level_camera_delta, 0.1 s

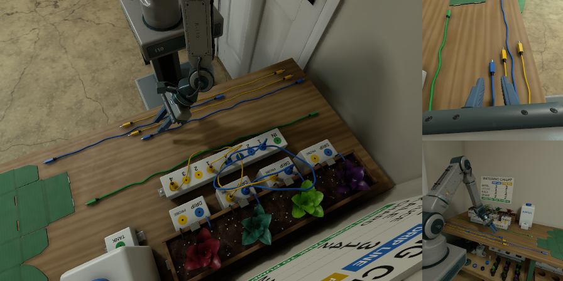R -167 661 361, -64 71 -30, -42 0 91, 29. Camera 714, 0 91 42, 100 0 0

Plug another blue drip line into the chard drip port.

R500506500500500500500
